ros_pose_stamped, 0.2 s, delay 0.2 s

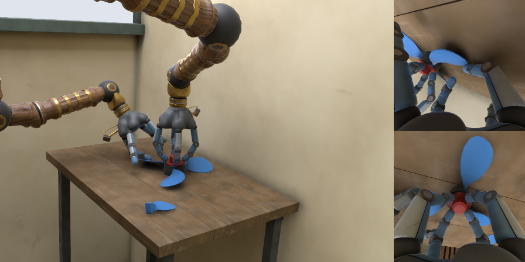R 664 107 61, 0 -1 -100, -50 -86 0, 46, tips 0 -33 178, 32 0 179, 0 33 178, -33 0 178. L 657 235 35, 40 -53 -75, -46 60 -66, 31, tips 0 25 179, 146 0 157, 0 -25 179, -143 0 160. Base. Camera -171 -1041 550, 60 75 -27, 79 -61 7
right_pose: {position: {x: 0.6643, y: 0.1065, z: 0.0613}, orientation: {x: 0.966, y: -0.260, z: 0.001, w: 0.003}}
right_gripper: {position: 0.0456}
right_thumb: {thumb_x: 0.0000, thumb_y: -0.0327, thumb_z: 0.1785}
right_index: {index_x: 0.0321, index_y: 0.0003, index_z: 0.1786}
right_middle: {middle_x: 0.0003, middle_y: 0.0325, middle_z: 0.1784}
right_ring: {ring_x: -0.0328, ring_y: 0.0003, ring_z: 0.1784}
left_pose: {position: {x: 0.6568, y: 0.2347, z: 0.0347}, orientation: {x: -0.299, y: 0.887, z: -0.334, w: 0.112}}
left_gripper: {position: 0.0310}
left_thumb: {thumb_x: 0.0000, thumb_y: 0.0255, thumb_z: 0.1789}
left_index: {index_x: 0.1462, index_y: 0.0000, index_z: 0.1574}
left_middle: {middle_x: -0.0001, middle_y: -0.0251, middle_z: 0.1789}
left_ring: {ring_x: -0.1435, ring_y: 0.0000, ring_z: 0.1599}
base: {forward: 0.0000, left: 0.0000, turn_left: 0.000}

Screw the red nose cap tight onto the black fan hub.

right_pose: {position: {x: 0.6646, y: 0.1068, z: 0.0616}, orientation: {x: 0.964, y: -0.265, z: 0.001, w: 0.003}}
right_gripper: {position: 0.0355}
right_thumb: {thumb_x: 0.0000, thumb_y: -0.0268, thumb_z: 0.1785}
right_index: {index_x: 0.0257, index_y: 0.0003, index_z: 0.1787}
right_middle: {middle_x: 0.0003, middle_y: 0.0270, middle_z: 0.1785}
right_ring: {ring_x: -0.0276, ring_y: 0.0003, ring_z: 0.1784}
left_pose: {position: {x: 0.6567, y: 0.2350, z: 0.0346}, orientation: {x: -0.299, y: 0.887, z: -0.334, w: 0.112}}
left_thumb: {thumb_x: 0.0000, thumb_y: 0.0249, thumb_z: 0.1792}
left_index: {index_x: 0.1461, index_y: 0.0000, index_z: 0.1577}
left_middle: {middle_x: -0.0001, middle_y: -0.0247, middle_z: 0.1790}
left_ring: {ring_x: -0.1466, ring_y: 0.0000, ring_z: 0.1569}
base: {forward: 0.0000, left: 0.0001, turn_left: 0.000}
